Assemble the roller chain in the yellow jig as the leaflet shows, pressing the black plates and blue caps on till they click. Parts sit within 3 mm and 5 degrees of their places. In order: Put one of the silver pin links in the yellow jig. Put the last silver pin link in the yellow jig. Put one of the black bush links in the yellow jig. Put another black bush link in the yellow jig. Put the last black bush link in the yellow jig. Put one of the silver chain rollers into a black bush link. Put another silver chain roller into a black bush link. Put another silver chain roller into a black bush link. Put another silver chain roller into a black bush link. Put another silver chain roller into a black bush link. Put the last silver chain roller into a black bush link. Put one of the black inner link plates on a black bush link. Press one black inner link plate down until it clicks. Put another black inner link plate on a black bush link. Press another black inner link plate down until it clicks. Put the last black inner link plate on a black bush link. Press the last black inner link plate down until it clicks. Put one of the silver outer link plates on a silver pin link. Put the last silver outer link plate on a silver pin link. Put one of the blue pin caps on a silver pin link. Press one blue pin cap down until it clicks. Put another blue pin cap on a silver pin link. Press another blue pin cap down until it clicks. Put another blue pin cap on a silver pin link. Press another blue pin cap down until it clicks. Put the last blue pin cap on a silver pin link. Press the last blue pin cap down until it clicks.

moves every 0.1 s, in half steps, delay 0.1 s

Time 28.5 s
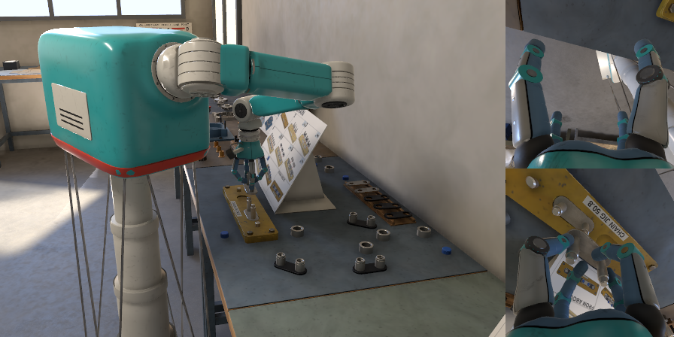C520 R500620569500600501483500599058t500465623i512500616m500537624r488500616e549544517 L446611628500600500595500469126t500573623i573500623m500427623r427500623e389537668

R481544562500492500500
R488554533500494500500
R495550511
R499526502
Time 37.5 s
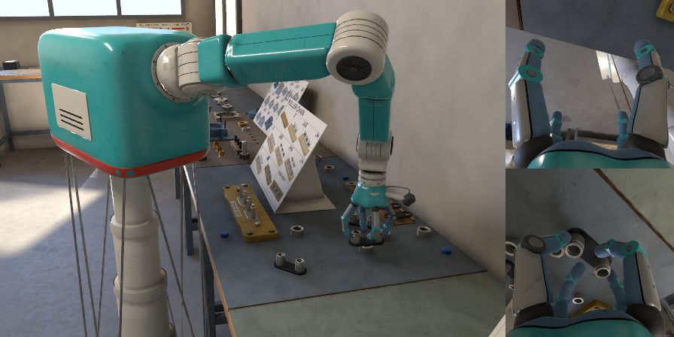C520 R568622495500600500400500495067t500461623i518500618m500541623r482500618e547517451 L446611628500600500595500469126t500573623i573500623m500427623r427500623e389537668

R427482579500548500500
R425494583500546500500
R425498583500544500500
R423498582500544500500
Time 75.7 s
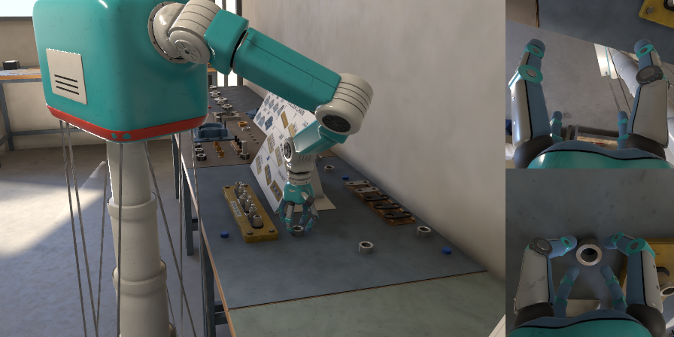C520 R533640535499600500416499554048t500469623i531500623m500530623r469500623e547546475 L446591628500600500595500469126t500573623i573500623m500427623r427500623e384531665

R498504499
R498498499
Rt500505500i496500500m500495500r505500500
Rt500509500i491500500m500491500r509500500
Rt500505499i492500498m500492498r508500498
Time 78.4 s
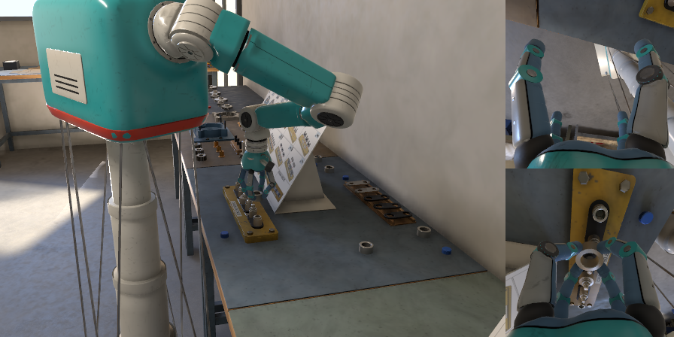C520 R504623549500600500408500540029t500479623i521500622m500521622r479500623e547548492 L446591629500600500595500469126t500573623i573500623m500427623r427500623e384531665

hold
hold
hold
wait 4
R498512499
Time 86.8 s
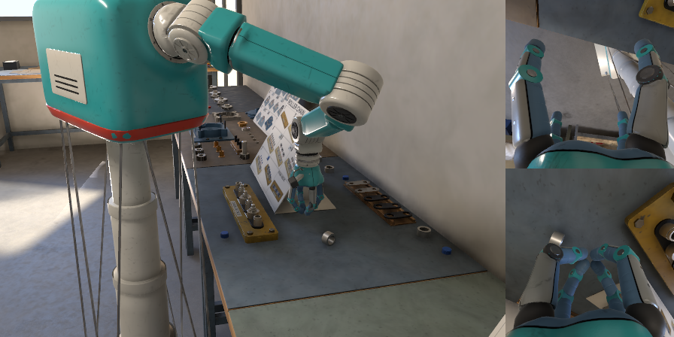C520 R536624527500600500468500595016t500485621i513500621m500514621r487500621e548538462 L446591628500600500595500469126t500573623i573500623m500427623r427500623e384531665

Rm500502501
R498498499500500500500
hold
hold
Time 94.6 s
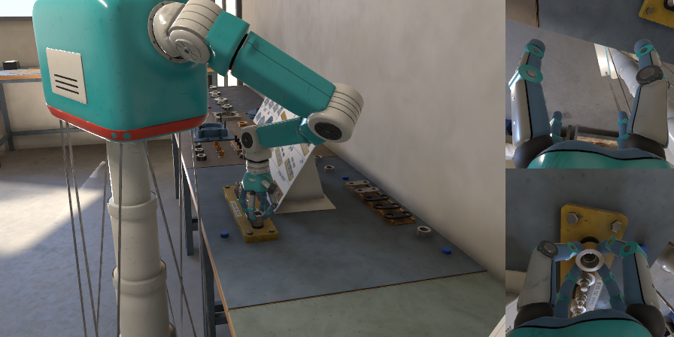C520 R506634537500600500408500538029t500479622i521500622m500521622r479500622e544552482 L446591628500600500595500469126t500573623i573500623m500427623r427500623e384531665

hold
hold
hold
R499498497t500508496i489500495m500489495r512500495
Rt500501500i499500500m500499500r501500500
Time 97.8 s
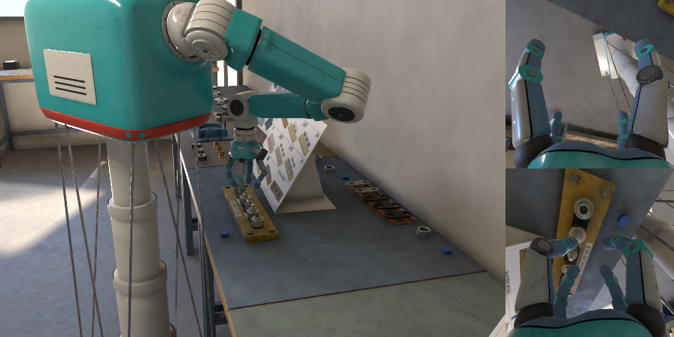C520 R498614547500600500403500523046t500470623i529500623m500529623r471500623e554547503 L430591629500600500599500485126t500573623i573500623m500427623r427500623e364531656

B498508572
B498511569
B499513566
L498498501 B499515556
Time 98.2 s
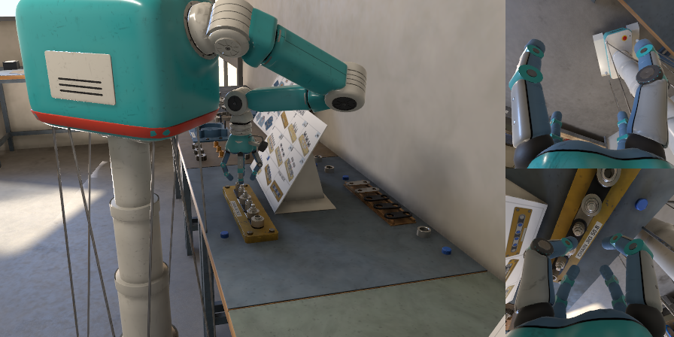C520 R494614561500600500400500501046t500470623i529500623m500529623r471500623e559547530 L411591627500600500600500506126t500573623i573500623m500427623r427500623e340531639

L499498503 B499516542
B499518529
L502498499 B499519513
R501498497500502500500
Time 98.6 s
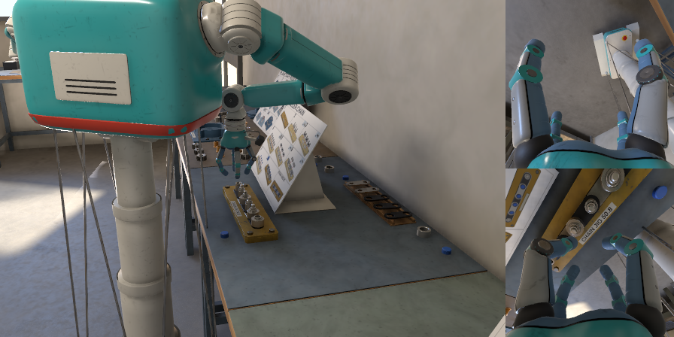C520 R491614570500600500401500487046t500470623i529500623m500529623r471500623e559547549 L399591624500600500598500520126t500573623i573500623m500427623r427500623e327531626

hold
L500496496
hold
hold
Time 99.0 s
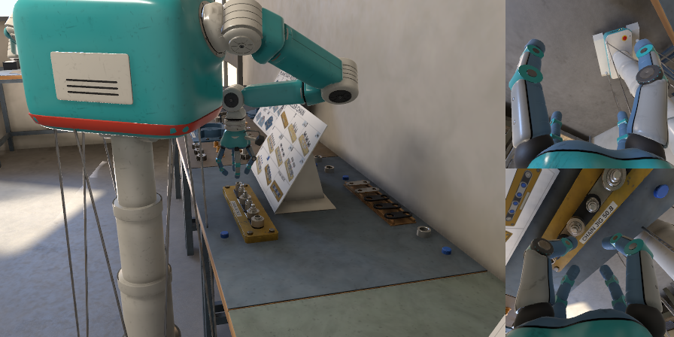C520 R491614570500600500401500487046t500470623i529500623m500529623r471500623e559547549 L399591624500600500598500520126t500573623i573500623m500427623r427500623e327531625

hold
hold
B500500500
E490499
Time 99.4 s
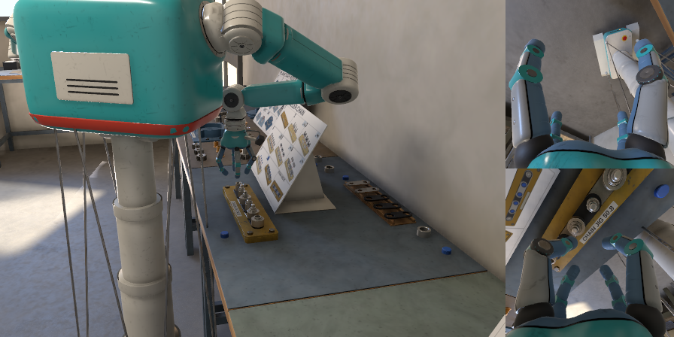C520 R491614571500600500401500487046t500470623i529500623m500529623r471500623e559547549 L399591624500600500598500520126t500573623i573500623m500427623r427500623e327531625

E466496
E434492
E402488
E380486
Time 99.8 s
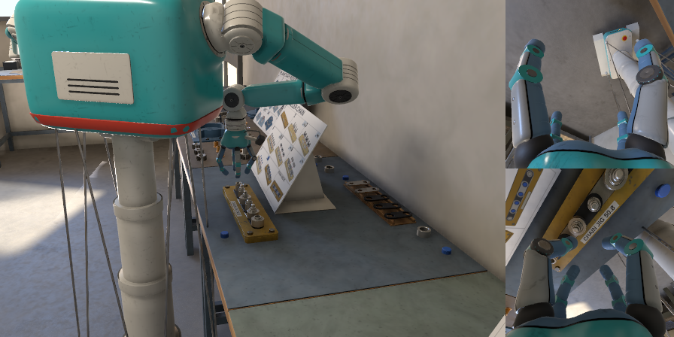C520 R491614571500600500401500488046t500470623i529500623m500529623r471500623e559547550 L399591625500600500598500520126t500573623i573500623m500427623r427500623e327531626

E373485
E381486
E406489
E441493
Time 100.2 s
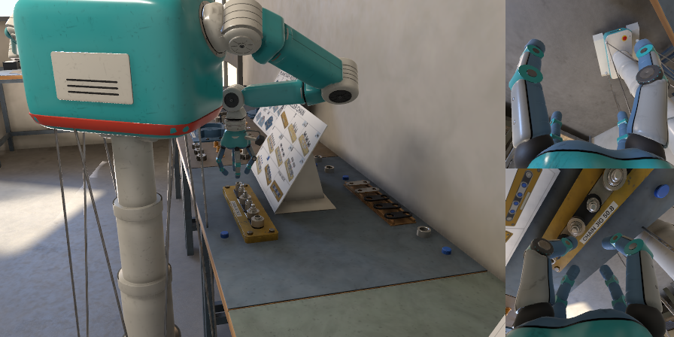C520 R491614571500600500401500488046t500470623i529500623m500529623r471500623e559547549 L399591624500600500598500520126t500573623i573500623m500427623r427500623e327531626

hold
hold
hold
hold
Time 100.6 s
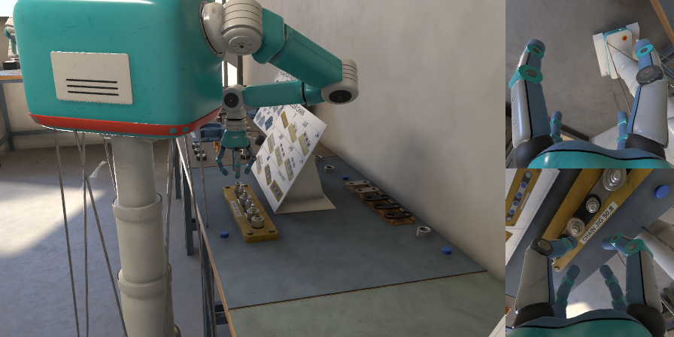C520 R491614570500600500401500488046t500470623i529500623m500529623r471500623e559547549 L399591624500600500598500520126t500573623i573500623m500427623r427500623e327531625

hold
hold
R524502487500504500500t500499500i501500500m500501500r498500500
R552508474500508500500
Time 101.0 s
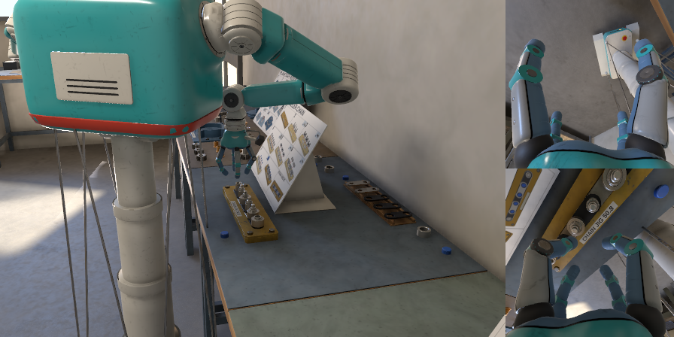C520 R491614570500600500401500488046t500470623i529500623m500529623r471500623e559547549 L399591624500600500598500520126t500573623i573500623m500427623r427500623e327531625

R575512461502512499500
R590516454502514499500
R596516452500514498500
R598516452500516498500
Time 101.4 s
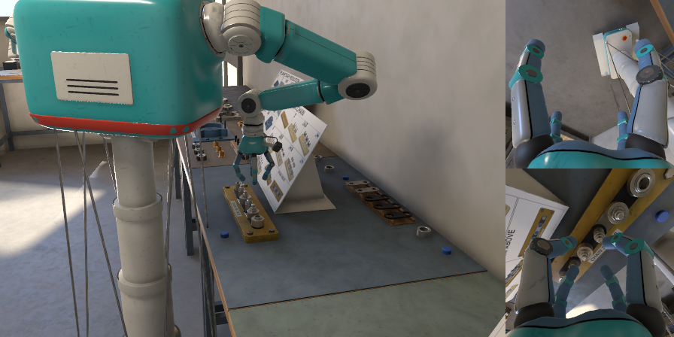C520 R506617564501600501400501496047t500470623i530500623m500530623r469500623e568540534 L399591624500600500598500520126t500573623i573500623m500427623r427500623e327531625

R596516452502516499500
R597514450502516499500
R595512449500516498500
R595510447500516498500
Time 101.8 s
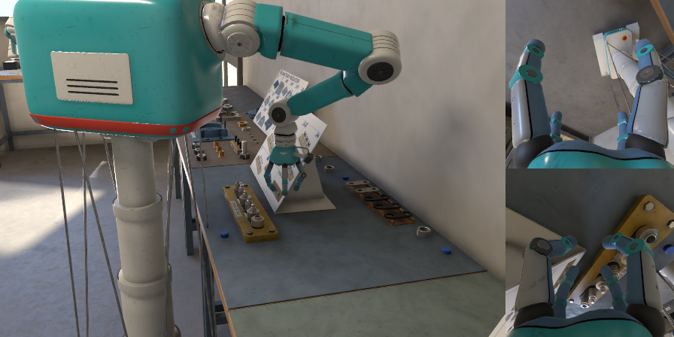C520 R528621554502600502400502508047t500470623i530500623m500530623r469500623e574527516 L399591624500600500598500520126t500573623i573500623m500427623r427500623e327531625

R595506447500514498500
R594504445500514498500
R594502443501516496500
R594498443501516496500
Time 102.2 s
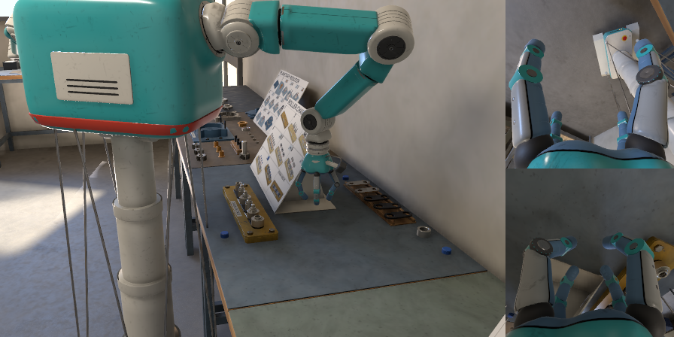C520 R549623543503600502402503519047t500470623i530500623m500530623r469500623e575514504 L399591624500600500598500520126t500573623i573500623m500427623r427500623e327531625

R592498444500516498500
R593498449500516498500
R599498456500516498500
R603496466500516498500
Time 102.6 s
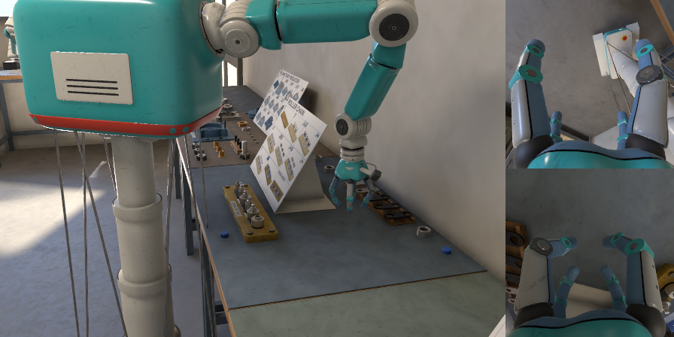C520 R570623531505600502405504532047t500470623i530500623m500530623r469500623e574505497 L399591624500600500598500520126t500573623i573500623m500427623r427500623e327531625

R604496480500516498500
R606498489500516498500
R606500504500516498500
R606502512500516498500
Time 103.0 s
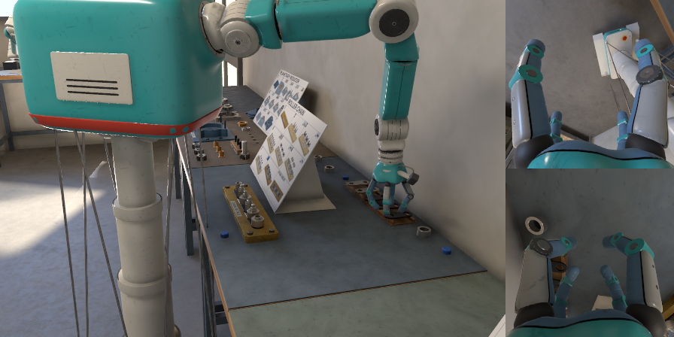C520 R593623527507600502410505543047t500470623i530500623m500530623r469500623e574505498 L399591624500600500598500520126t500573623i573500623m500427623r427500623e327531625

R595516515500514498500
R585532515501512496500
R558544508500508498500e502568535
R530546503500504498500e498560526
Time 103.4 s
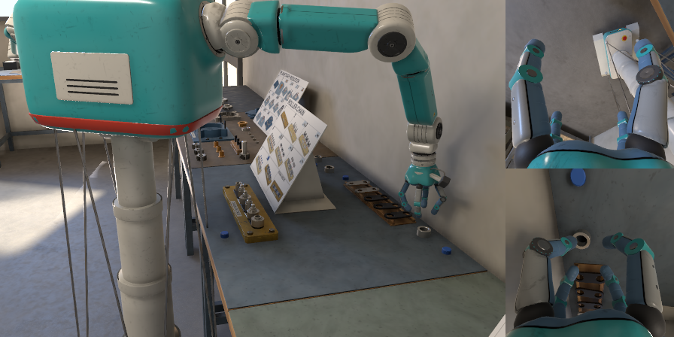C520 R615627530508600502415506553047t500470623i530500623m500530623r469500623e575516503 L399591624500600500598500520126t500573623i573500623m500427623r427500623e327531625

R512528503500502498500e497538512
R501510496e499514504
hold
hold
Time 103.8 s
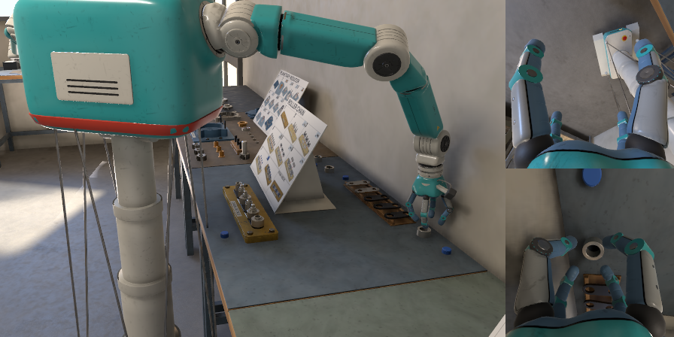C520 R619634531508600502416506555047t500470623i530500623m500530623r469500623e574525506 L399591624500600500598500520126t500573623i573500623m500427623r427500623e327531625

R496510509
R492526517
R493536511
R498538501
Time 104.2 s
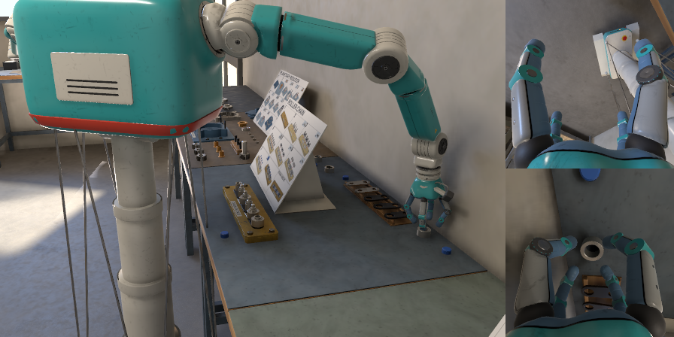C520 R618637533509600502416506555047t500470623i530500623m500530623r469500623e574527508 L399591624500600500598500520126t500573623i573500623m500427623r427500623e327531625

R499524498
hold
hold
Rt500505500i495500500m500495500r504500500
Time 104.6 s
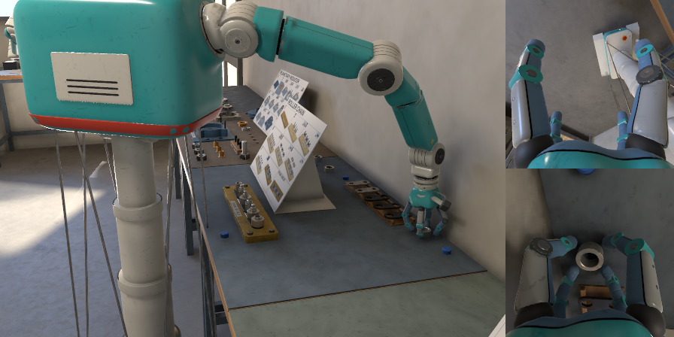C520 R617643533509600502416506555047t500470623i530500623m500530623r469500623e573533509 L399591624500600500598500520126t500573623i573500623m500427623r427500623e327531625

Rt500511500i494500500m500494500r511500500
Rt500506500r511500500
Rt500506500i494500500m500494500r505500500
Ri494500500m500494500r504500500
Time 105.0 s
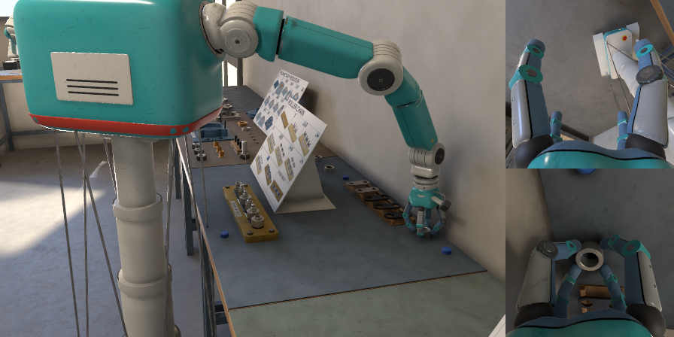C520 R617643533509600502416506555035t500477624i526500624m500526624r476500623e573533509 L399591624500600500598500520126t500573623i573500623m500427623r427500623e327531625

Rt500506497i493500497m500493497r506500497
Rt500510495i487500494m500487494r513500494
R500498500t500512494i484500492m500484492r516500492
Ri484500492m500483492r516500493
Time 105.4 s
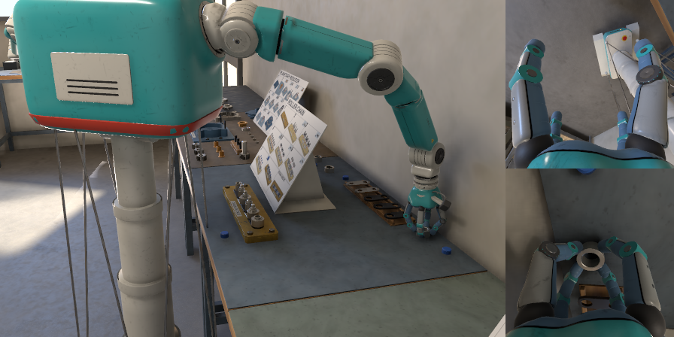C520 R617643533509600502416506555031t500479623i523500623m500523623r479500623e573533509 L399591624500600500598500520126t500573623i573500623m500427623r427500623e327531625

Rr515500493
hold
hold
R498470500
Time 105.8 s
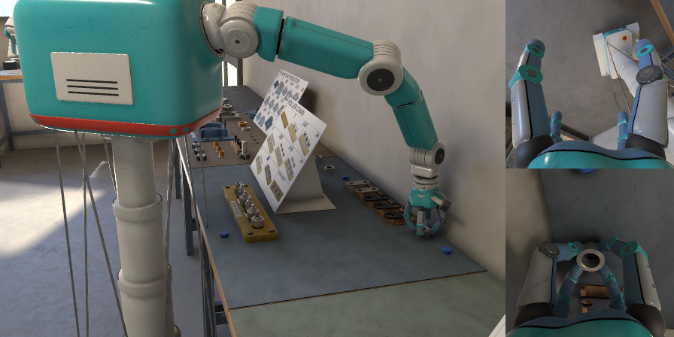C520 R617643533509600502416506555030t500480623i522500622m500523623r479500622e573533509 L399591624500600500598500520126t500573623i573500623m500427623r427500623e327531625

R491444502500496500500
R457444506500484500500
R417462510500472500500t500512495i483500493m500483492r517500493
R398472512500468500500t500514494i481500491m500480491r519500491e505436495
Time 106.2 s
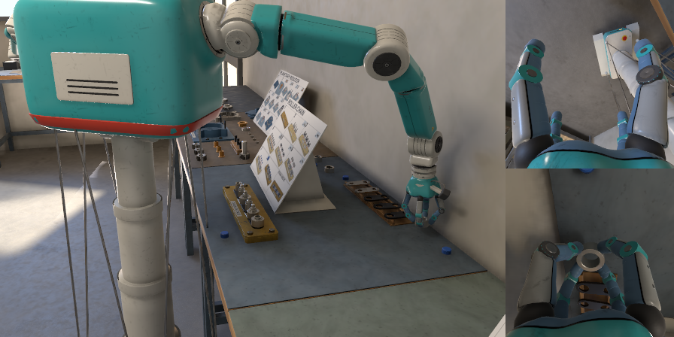C520 R613634534509600502414506550030t500480623i522500622m500523623r479500622e575522507 L399591624500600500598500520126t500573623i573500623m500427623r427500623e327531625

R394480513500466502500t500515492i479500489m500478488r521500489
R391484514500464502500t500516492i478500488m500477488r522500488
R391484514500462502500
R393482515502464500500
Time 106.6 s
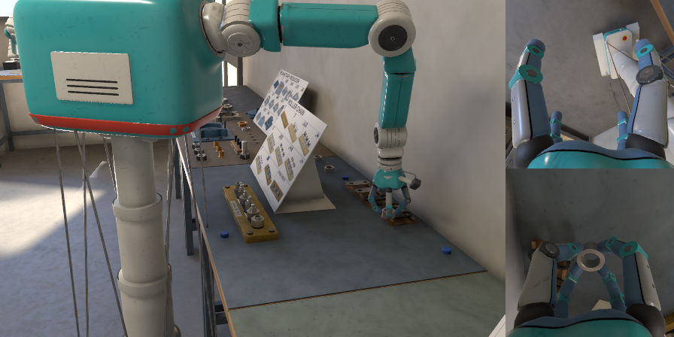C520 R590630537508600504404507526029t500480622i522500622m500522622r480500622e575511505 L399591624500600500598500520126t500573623i573500623m500427623r427500623e327531625

R393484515502464500500
R393484515500464500500
R393484515500464502500
R391484514500462502500
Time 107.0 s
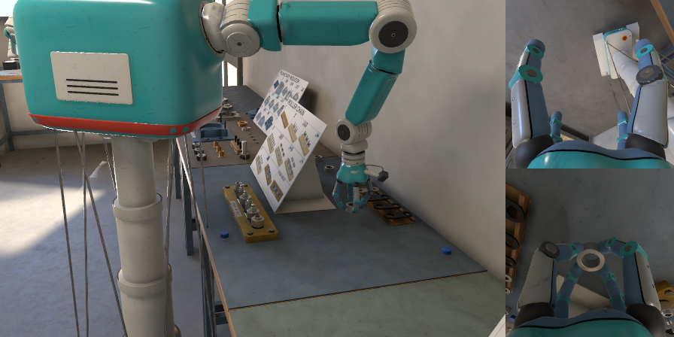C520 R567627539507600506400507499029t500480622i522500622m500522622r480500622e575510503 L399591624500600500598500520126t500573623i573500623m500427623r427500623e327531625

R393484515500464500500
R395484515502464500500
R394484513501464502500
R392484512500464502500
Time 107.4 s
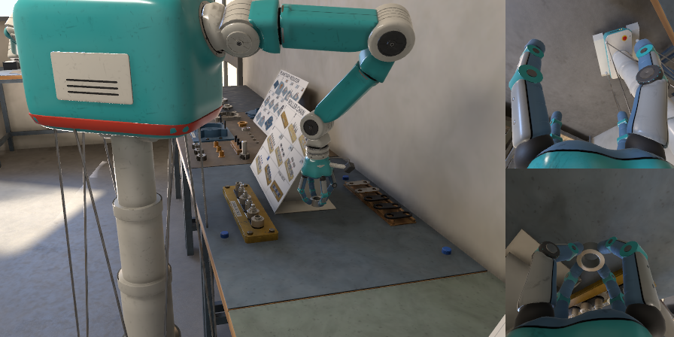C520 R543624542505600508404507471029t500480622i522500622m500522622r480500622e575515505 L399591624500600500598500520126t500573623i573500623m500427623r427500623e327531625

R395486517500464500500
R400492529500462500500e490570567
R407496545500460500500
R422498567500460502500
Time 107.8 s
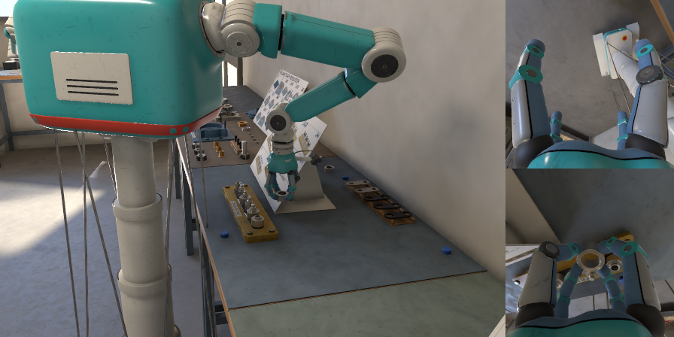C520 R520621546502600509416507446029t500480622i522500622m500522622r480500622e574528516 L399591624500600500598500520126t500573623i573500623m500427623r427500623e327531625

R438498584500462502500
R452498595500462500500
R457498599500464500500
R461498600500464500500
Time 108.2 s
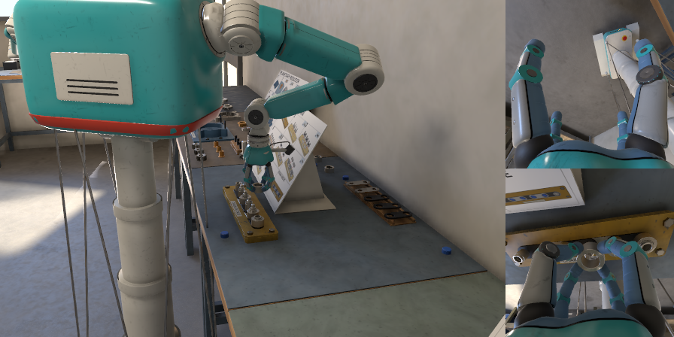C520 R505621563499600509436506423029t500480622i522500622m500522622r480500622e568538537 L399591624500600500598500520126t500573623i573500623m500427623r427500623e327531625

R462502598500464500500
R471512575502472500500
R482520549502482500500
R490514522
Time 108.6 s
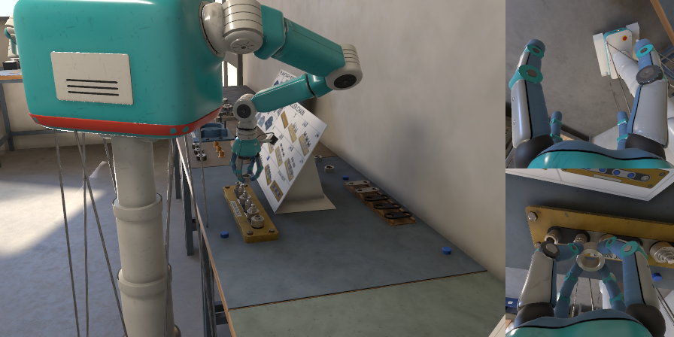C520 R497623583497600508458506410029t500480622i522500622m500522622r480500622e560538555 L399591624500600500598500520126t500573623i573500623m500427623r427500623e327531625

hold
hold
R500498498500500500500
R500498498
hold
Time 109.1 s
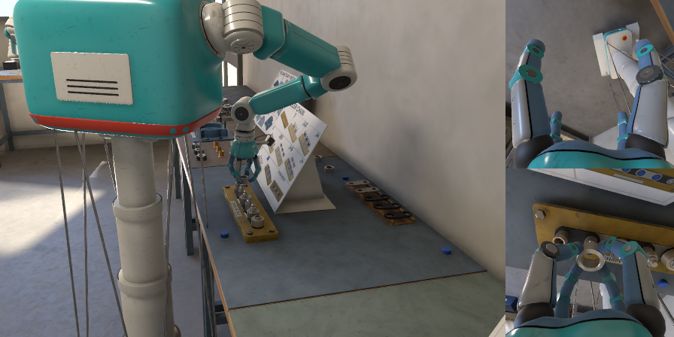C520 R496625587497600508461506408029t500480622i522500622m500522622r480500622e558540557 L399591624500600500598500520126t500573623i573500623m500427623r427500623e327531625

R494498501
R487500501
R490512500
R498524500
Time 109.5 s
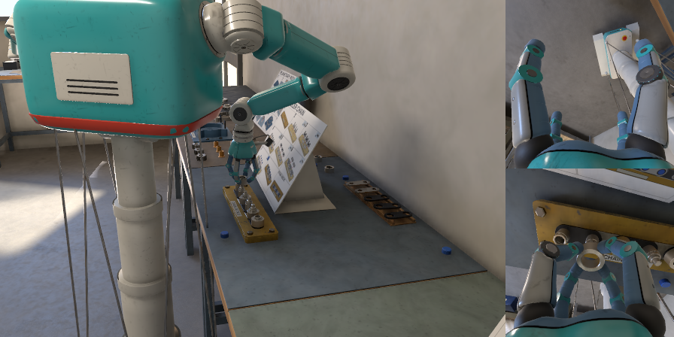C520 R494625587497600508461506408029t500480622i522500622m500522622r480500622e557540558 L399591624500600500598500520126t500573623i573500623m500427623r427500623e327531625

R500530498
R499532498
R499532496i479501489m499477488
R500528498
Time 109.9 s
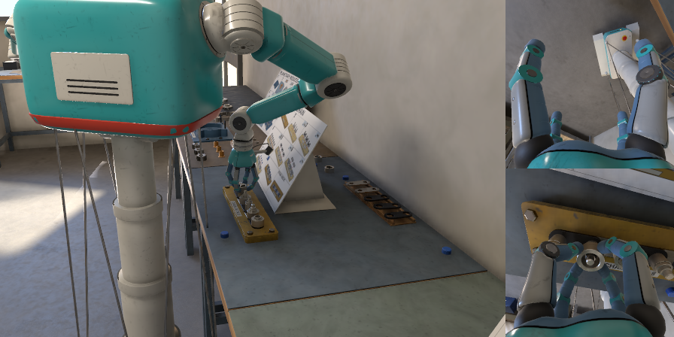C520 R494633587497600508461506408029t500480622i522500622m500522622r480500622e555544558 L399591624500600500598500520126t500573623i573500623m500427623r427500623e327531625

R500516498
hold
hold
Rt500512495i484500493m499482492r517500492
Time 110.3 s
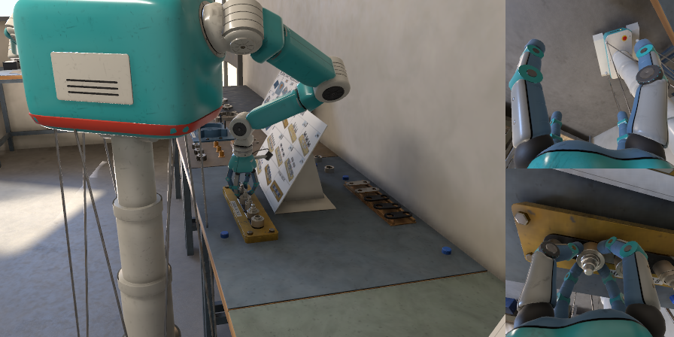C520 R494636587497600508461506408029t500480622i522500622m500522622r480500622e554547557 L399591624500600500598500520126t500573623i573500623m500427623r427500623e327531625

Rt500504498i494500498m500494498r506500498
Rt500499500i501500500m500501500r499500500
Rt500498500i502500500m500502500r498500500
Rt500497500i503500500m500503500r497500500
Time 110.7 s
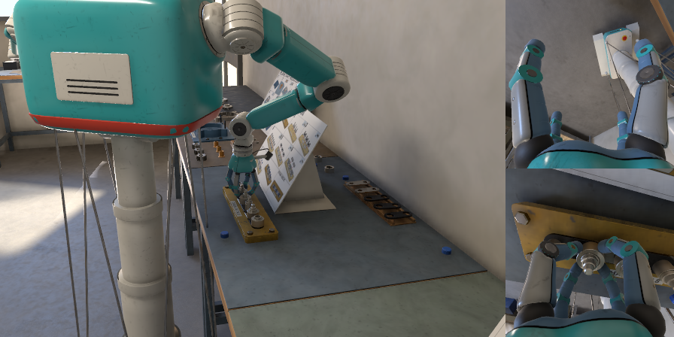C520 R494636587497600508461506408032t500478623i523500623m500524623r478500623e554547557 L399591624500600500598500520126t500573623i573500623m500427623r427500623e327531625

Rt500496500i504500500m500504500r496500500
Rt500494500i505500500m500505500r495500500
Ri503500500m500503500r495500500
Rm500502500
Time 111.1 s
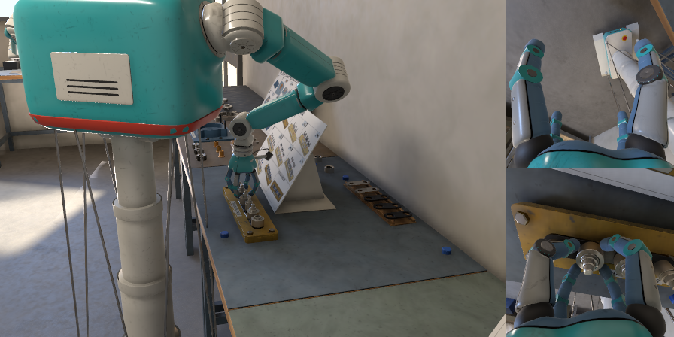C520 R494636587497600508461506408041t500473623i528500623m500528623r474500623e554547557 L399591624500600500598500520126t500573623i573500623m500427623r427500623e327531625

Ri501500500
R498494500
R498476500
R500452498500498500500
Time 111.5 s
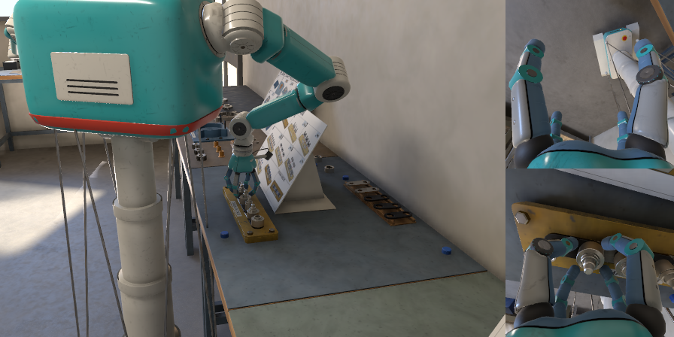C520 R494635587497600508461506408044t500471623i529500623m500529623r471500623e554547557 L399591624500600500598500520126t500573623i573500623m500427623r427500623e327531625

R507428496498492500500
R514412493496484499500
R523408489496472499500
R532410485495460497500
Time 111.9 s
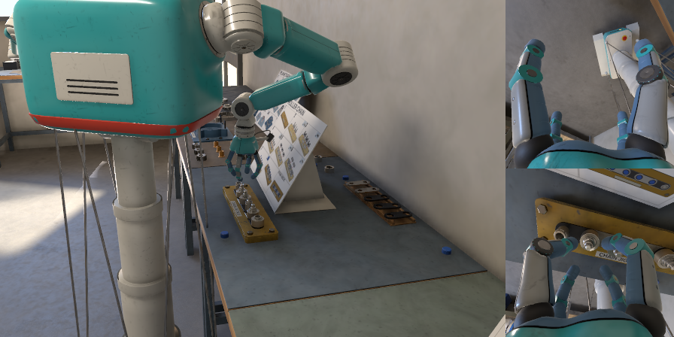C520 R496619586497600507469505405044t500471623i529500623m500529623r471500623e558537558 L399591624500600500598500520126t500573623i573500623m500427623r427500623e327531625

R537412482493454496500
R537416482493454496500
R531432483495462497500
R522450487495472497500
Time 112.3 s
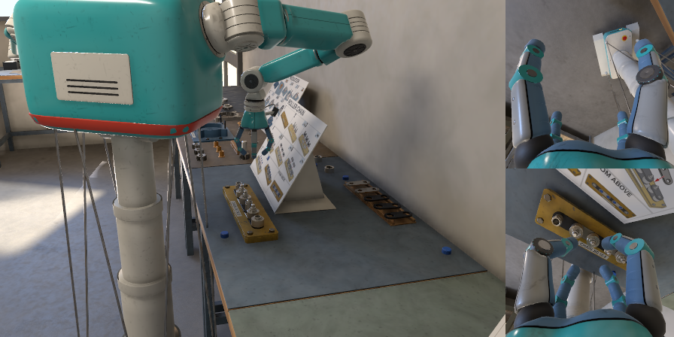C520 R505601582498600502502502400044t500471623i529500623m500529623r471500623e565518556 L399591624500600500598500520126t500573623i573500623m500427623r427500623e327531625

R512472493497484497500
hold
hold
hold
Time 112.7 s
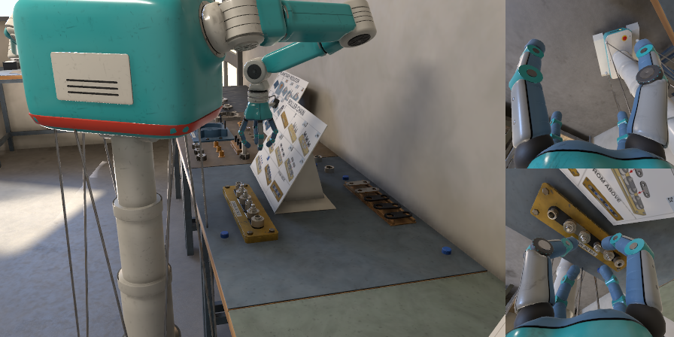C520 R507596581500600500512500401044t500471623i529500623m500529623r471500623e566512553 L399591624500600500598500520126t500573623i573500623m500427623r427500623e327531625

R498498500 B500500498
B501500491
B501500481
R500498498 B501500470
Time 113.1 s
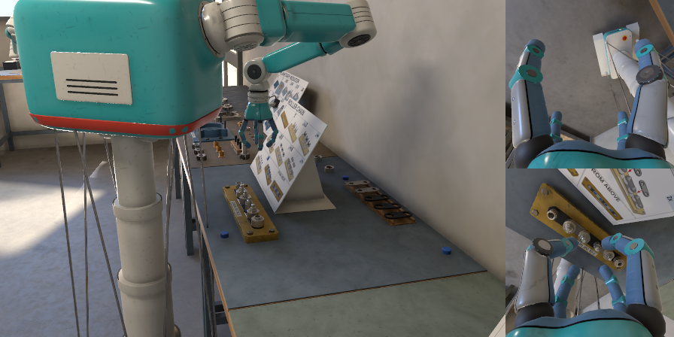C520 R507596580500600500511500401044t500471623i529500623m500529623r471500623e566512553 L400591625500600500598500519126t500573623i573500623m500427623r427500623e328531626

B502499461
L500498498 B503497454
R502498500 B503496447
L504498502 B504495438
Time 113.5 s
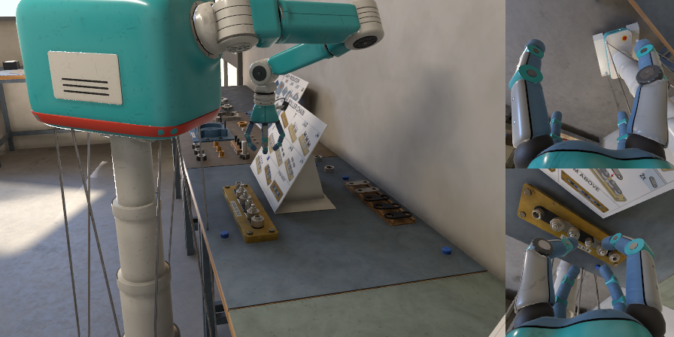C520 R512596571500600500498500400044t500471623i529500623m500529623r471500623e568512539 L411591629500600500600500507126t500573623i573500623m500427623r427500623e338531638

R500498498 B504493433
B504491432
B504488431
B505486429
